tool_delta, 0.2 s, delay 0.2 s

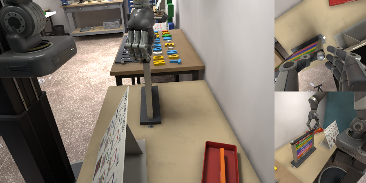R 6 282 833, 0 100 0, -54 0 -84, 38, tips 0 -32 176, 30 29 178, 0 30 178, -30 29 178. Base. Camera 623, -5 48 88, 100 9 0

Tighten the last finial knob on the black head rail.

R500501497500500407501t500499500i500500500m500501500r500500500 B500500500
